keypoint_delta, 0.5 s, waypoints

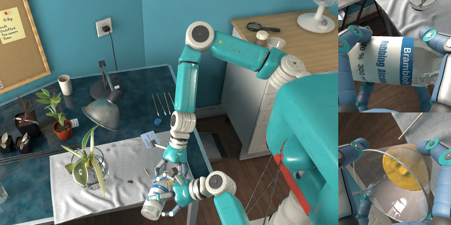R 11 963 615, -20 84 -50, 88 38 29, 82, tips 0 -49 123, 44 0 123, 0 46 124, -44 0 123. L -26 898 512, -84 53 15, -19 -53 83, 79, tips 0 47 123, 45 0 123, 0 -45 123, -40 0 123. Camera 1052, 1 72 70, 100 -1 0

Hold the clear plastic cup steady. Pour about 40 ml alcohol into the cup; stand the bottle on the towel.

R501500500511506505486495494t500508500i484500498m500484498r514500499 L499504496504505493501497522t500493500i483500498m500516498r513500498
